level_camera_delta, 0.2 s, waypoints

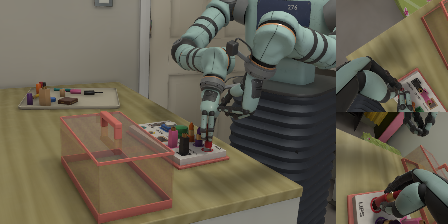R 116 331 969, -1 100 0, -34 0 -94, 14, tips 13 26 104, 20 53 105, 6 53 105. L 131 229 862, -59 48 65, -33 -88 35, 0, tips 10 -34 103, 18 -38 104, 3 -42 105. Base. Camera 1195, 1 27 96, 100 -4 0

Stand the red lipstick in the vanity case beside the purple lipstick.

R499502501500500500486t500505499i500497499m500498499 L500500500500500500500t501497500i500498500m500501499 B500500500
